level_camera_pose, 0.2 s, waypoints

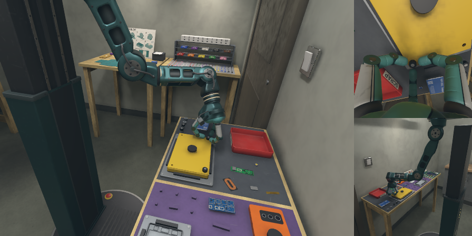R 150 433 638, 0 100 0, -43 0 90, 26, tips 0 -21 136, 18 11 136, -19 11 136. Base. Camera 1305, 3 48 88, 100 -6 0
R538608409500600500457500590026t500500500i500500500m500500500 B500500500

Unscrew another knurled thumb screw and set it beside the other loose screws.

R538609409501600500498500600026
